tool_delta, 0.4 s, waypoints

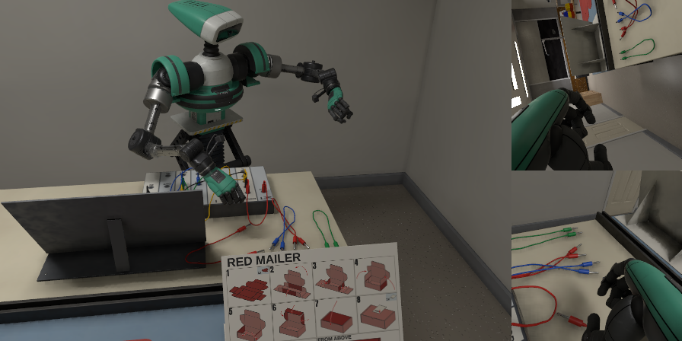R -66 792 1252, 27 93 26, 70 0 -72, 15, tips 17 26 107, 17 68 108, 6 44 74, -10 41 66, -21 39 60. L 360 650 1596, 68 59 -44, 54 1 84, 17, tips 17 -24 106, 17 -70 107, 6 -43 74, -10 -40 66, -22 -39 60. Base. Camera 924, 0 48 88, 100 0 0

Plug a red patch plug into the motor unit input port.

R469502596502518502499t500500499i500499499m500500500r500500500l500500500 L500500500500500500499t500500500i500500500m500500501r500500500l501500500 B500500500
